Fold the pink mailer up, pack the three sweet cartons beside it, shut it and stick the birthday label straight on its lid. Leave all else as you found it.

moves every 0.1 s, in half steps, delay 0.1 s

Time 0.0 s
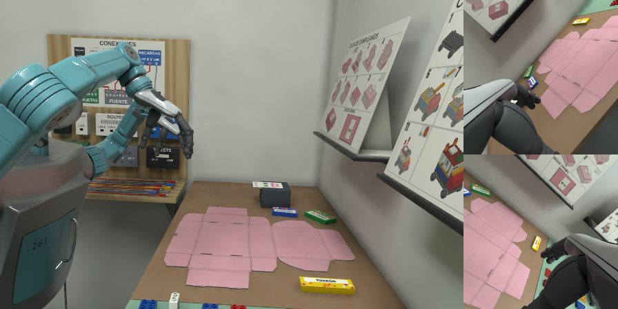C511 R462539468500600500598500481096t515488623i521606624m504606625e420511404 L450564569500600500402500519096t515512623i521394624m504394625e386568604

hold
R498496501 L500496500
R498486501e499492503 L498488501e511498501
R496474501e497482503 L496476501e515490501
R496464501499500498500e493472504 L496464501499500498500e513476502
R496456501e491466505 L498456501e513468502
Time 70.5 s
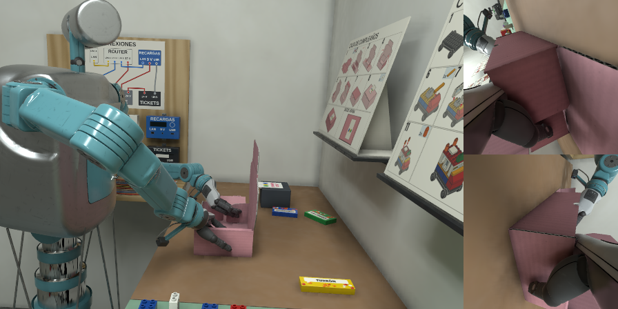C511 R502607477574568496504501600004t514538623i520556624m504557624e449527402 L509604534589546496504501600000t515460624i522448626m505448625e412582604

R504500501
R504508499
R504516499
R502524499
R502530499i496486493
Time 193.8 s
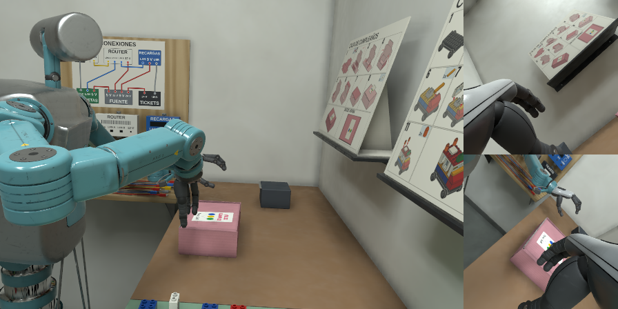C511 R477577452504600500507499600066t515506624i521587625m504587625e434538371 L491580560587550497450587500060t515491624i521416626m504416625e383574611

hold
hold
hold
hold
hold
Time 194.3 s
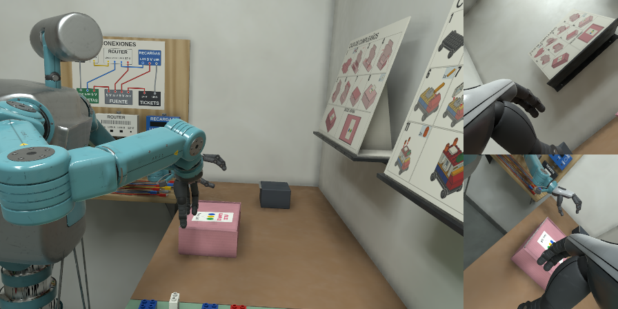C511 R477577452503600500507500600066t515506624i521587625m504587625e434538371 L491580560587550497450587500060t515491624i521416626m504416625e383574611

hold
hold
hold
hold
hold
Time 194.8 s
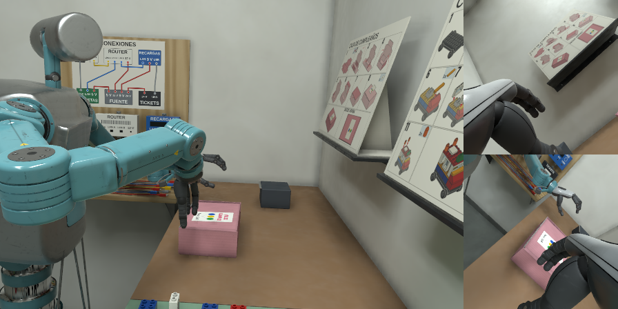C511 R477577452503600500507500600066t515506624i521587625m504587625e434538371 L491580560587550497450587500060t515491624i521416626m504416625e383574611

done
